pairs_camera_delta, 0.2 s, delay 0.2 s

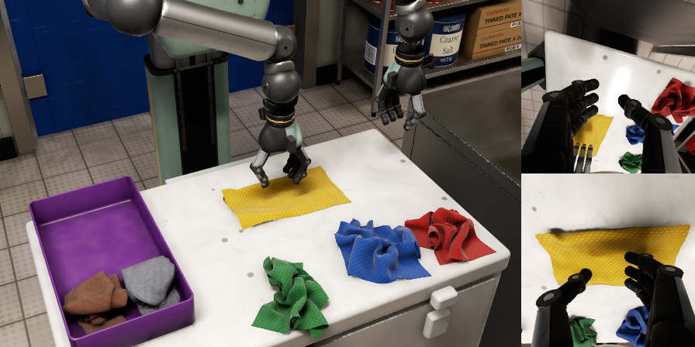R 40 7 1430, 0 79 61, 89 -28 37, 49, tips 0 -34 145, 23 33 146, 0 33 146, -23 33 146. L 316 -122 1469, 1 80 61, 58 49 -65, 28, tips 0 24 145, 23 -22 146, 0 -22 146, -23 -22 147. Base. Camera 1780, 0 -80 -60

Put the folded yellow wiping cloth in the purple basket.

R: position x=+7 y=+17 z=+17 rotation rx=-0.1 ry=+1.8 rz=+1.1 grip=+1 thumb thumb_x=+0 thumb_y=+0 thumb_z=+0 index index_x=+0 index_y=+0 index_z=+0 middle middle_x=+0 middle_y=+0 middle_z=+0 | L: position x=+0 y=+0 z=+0 grip=-1 thumb thumb_x=+0 thumb_y=+0 thumb_z=+0 index index_x=+0 index_y=-1 index_z=+0 middle middle_x=+0 middle_y=+0 middle_z=+0 ring ring_x=+0 ring_y=+1 ring_z=+0 | base forward=+0 left=+0 turn_left=+0.0
